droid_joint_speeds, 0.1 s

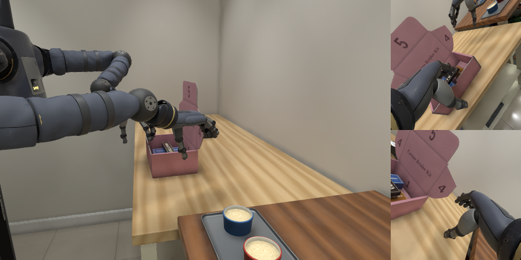R joints 38 69 -46 110 61 -28 13, 581 -272 149, 39 21 -90, 79 42 44, 84, tips 15 -3 125, 21 96 125, 4 96 125, -12 97 122, -27 95 107. L joints 93 21 -113 128 29 -70 98, 426 -34 109, 15 -8 -98, -87 46 -17, 84, tips 15 3 124, 21 -96 125, 4 -96 126, -13 -97 121, -27 -97 106. Torso joints 717. Base. Camera 404 -914 357, 25 94 -25, 97 -26 0

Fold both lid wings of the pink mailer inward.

[0.23, -0.55, -0.05, -0.38, -0.16, -0.25, -0.08, 0.12, 0.000, 0.000, 0.000, 0.000, 0.000, 0.000, 0.000, 0.000, 0.000, 0.000, 0.000, 0.000, 0.000, 0.000, 0.000, -0.17, -0.01, -0.12, -0.13, -0.23, 0.08, 0.04, 0.12, 0.000, 0.000, 0.000, 0.000, 0.000, 0.000, 0.000, 0.000, 0.000, 0.000, 0.000, 0.000, 0.000, 0.000, 0.000, -0.015, 0.000, 0.000, 0.00]
